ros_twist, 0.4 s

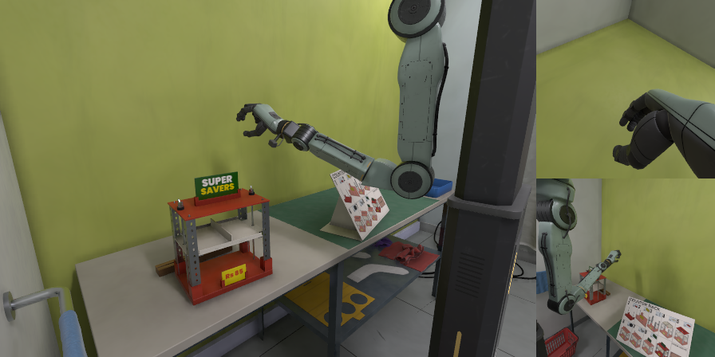R 628 110 477, 94 8 -33, 33 7 94, 39, tips 19 27 149, 31 84 150, 8 85 150, -13 48 79. Base. Camera -204 792 528, 70 -67 -24, -70 -72 -2

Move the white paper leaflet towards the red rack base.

twist: {linear: {x: -0.047, y: -0.200, z: -0.129}, angular: {x: -0.07, y: 0.89, z: -0.64}}
gripper: {position: 0.034}
thumb: {thumb_x: -0.002, thumb_y: -0.004, thumb_z: 0.002}
index: {index_x: 0.001, index_y: 0.000, index_z: 0.001}
middle: {middle_x: 0.001, middle_y: -0.004, middle_z: 0.003}
ring: {ring_x: 0.000, ring_y: 0.000, ring_z: 0.002}
cmd_vel: {linear: {x: 0.000, y: 0.000}, angular: {z: 0.000}}
